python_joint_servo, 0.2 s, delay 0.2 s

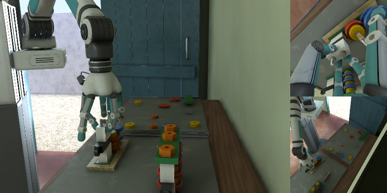R joints 71 55 72 0 53 -47, 274 -625 123, 0 0 -100, 92 -40 0, 24, tips 0 -21 146, 98 -32 141, 12 16 146, -12 16 147, -89 -29 145. Torso joints 771. Base. Camera 213 -1340 358, 24 95 -22, 97 -25 -3
arm.servo_j([1.240, 0.966, 1.248, -0.001, 0.927, -0.826])
arm.gripper.move(0.024)
arm.move_thumb(0.000, -0.021, 0.146)
arm.move_index(0.098, -0.032, 0.141)
arm.move_middle(0.012, 0.016, 0.146)
arm.move_ring(-0.012, 0.016, 0.147)
arm.move_little(-0.089, -0.029, 0.145)
torso.move(0.771)
base.move(0.000, 0.000, 0.000)

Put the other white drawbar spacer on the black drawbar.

arm.servo_j([1.240, 0.958, 1.249, -0.001, 0.935, -0.826])
arm.gripper.move(0.027)
arm.move_thumb(0.000, -0.022, 0.146)
arm.move_index(0.099, -0.032, 0.141)
arm.move_middle(0.013, 0.016, 0.146)
arm.move_ring(-0.012, 0.017, 0.146)
